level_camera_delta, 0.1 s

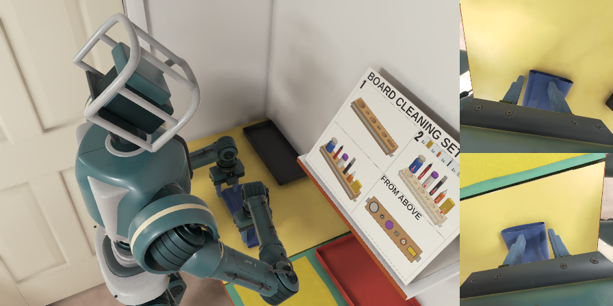R 62 1256 857, 0 100 -2, -91 -1 -42, 46. L -20 1261 1045, -1 100 -1, 91 1 41, 49. Base. Camera 2078, -1 72 70, 100 1 0

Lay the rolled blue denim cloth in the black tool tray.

R500505500500500500500 L500505500 B500500500
